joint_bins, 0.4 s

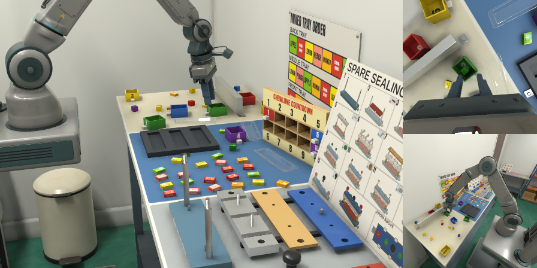R joints -8 35 6 106 -9 31 49, 583 113 57, 15 2 -99, -49 -87 -9, 34. Torso joints 505. Base. Camera 206 -1472 558, 20 91 -36, 97 -22 -3

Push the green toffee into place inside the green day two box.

115 136 109 102 154 162 211 89 128 128 128 128
